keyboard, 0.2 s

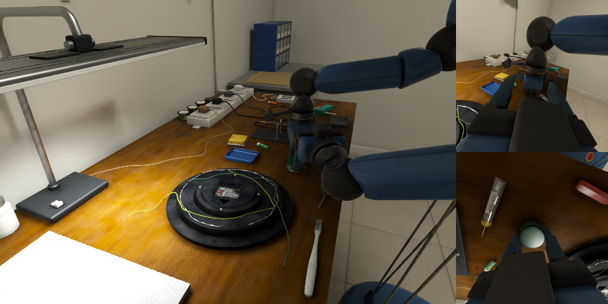R 195 399 724, 0 100 0, 2 0 -100, 48. L 190 267 634, -3 0 100, 100 0 3, 70. Camera 428, -1 46 89, 100 2 0

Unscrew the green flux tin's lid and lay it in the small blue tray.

R> a1 r19 x10
